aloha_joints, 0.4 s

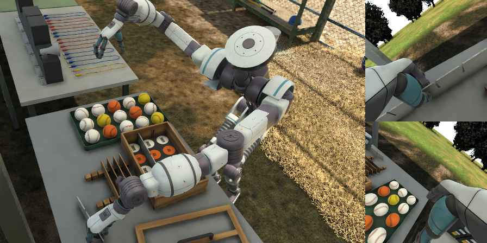R joints 95 104 -25 112 -84 84 -157, 533 -594 342, 1 0 -100, 99 -15 1, 119, tips 21 -14 152, 30 130 154, 6 130 155. L joints 129 6 -101 27 93 -45 10, 1134 51 42, 8 -1 -100, -97 23 -8, 0, tips 22 -48 153, 33 -67 154, 9 -67 154. Torso joints 259. Base. Camera 1471 595 1170, -62 -44 -65, -65 75 11
[2.250, 0.098, -1.766, 0.466, 1.629, -0.793, 0.181, 0.00, 0.022, -0.048, 0.153, 0.033, -0.067, 0.154, 0.009, -0.067, 0.154, 1.660, 1.813, -0.436, 1.946, -1.468, 1.457, -2.740, 1.00, 0.021, -0.014, 0.152, 0.030, 0.130, 0.154, 0.006, 0.130, 0.155, 0.259, 0.000, 0.000, 0.000]

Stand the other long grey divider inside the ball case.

[2.287, 0.100, -1.818, 0.478, 1.685, -0.802, 0.184, 0.00, 0.023, -0.063, 0.148, 0.031, -0.059, 0.151, 0.008, -0.058, 0.150, 1.663, 1.818, -0.442, 1.949, -1.465, 1.452, -2.741, 1.00, 0.021, -0.014, 0.152, 0.030, 0.130, 0.154, 0.006, 0.130, 0.155, 0.260, 0.000, 0.000, 0.000]
